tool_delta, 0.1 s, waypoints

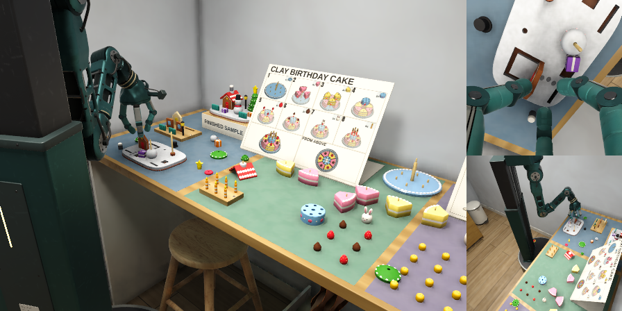R -294 409 1121, 3 100 5, -70 6 -71, 33, tips 0 -24 152, 21 12 153, -22 12 153. Base. Camera 498, 0 41 91, 100 0 0

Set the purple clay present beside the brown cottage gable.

R530524500493502507501i501500500m500500500 B500500500
